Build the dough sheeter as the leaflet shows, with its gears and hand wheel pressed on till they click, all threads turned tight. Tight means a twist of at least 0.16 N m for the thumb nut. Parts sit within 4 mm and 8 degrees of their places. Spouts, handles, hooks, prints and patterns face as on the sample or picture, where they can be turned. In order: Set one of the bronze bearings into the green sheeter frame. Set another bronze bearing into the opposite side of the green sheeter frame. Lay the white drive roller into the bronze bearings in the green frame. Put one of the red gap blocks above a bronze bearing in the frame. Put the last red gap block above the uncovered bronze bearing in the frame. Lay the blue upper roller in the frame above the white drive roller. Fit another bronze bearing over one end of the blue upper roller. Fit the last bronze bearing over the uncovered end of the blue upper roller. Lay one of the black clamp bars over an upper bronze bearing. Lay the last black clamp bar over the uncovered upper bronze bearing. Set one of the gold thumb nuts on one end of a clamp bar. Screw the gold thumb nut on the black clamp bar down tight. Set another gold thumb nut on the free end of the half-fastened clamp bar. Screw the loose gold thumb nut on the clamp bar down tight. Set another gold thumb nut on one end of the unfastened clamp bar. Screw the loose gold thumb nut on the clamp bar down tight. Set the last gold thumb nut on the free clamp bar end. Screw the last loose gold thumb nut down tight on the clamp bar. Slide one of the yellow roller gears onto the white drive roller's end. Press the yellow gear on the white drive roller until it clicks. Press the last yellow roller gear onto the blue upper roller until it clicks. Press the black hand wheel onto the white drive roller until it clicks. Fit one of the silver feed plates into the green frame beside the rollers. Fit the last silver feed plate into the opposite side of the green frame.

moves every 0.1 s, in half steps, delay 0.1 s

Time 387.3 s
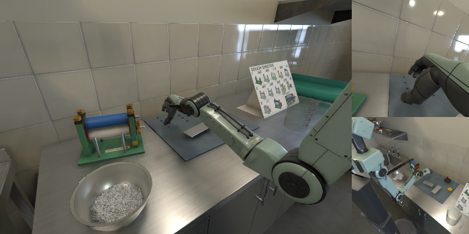C527 R491592437456583534496460592063t519515649i527597650m505597650r484598646e573575321

R580512591488516479500
R586510587488514479500
R592506582486514478500
R595502577485514480500
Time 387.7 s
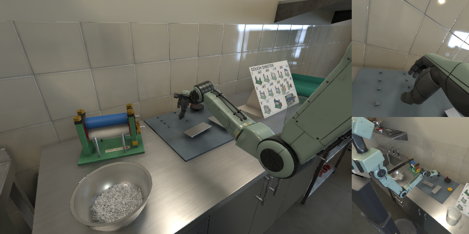C527 R510595456473592529500470595063t519515649i527597650m505597650r484598646e569571335

R600498570484512481500
R602498564483510483500
R608494559484510484500
R610492553483508486500
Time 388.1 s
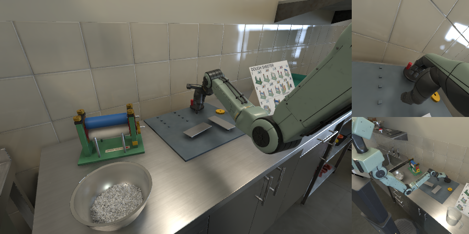C527 R533595471487598518505482598063t519515649i527597650m505597650r484598646e570565349

R608498544482508487500
R606506538482508487500
R588516528485506490500
R569518519490504493500
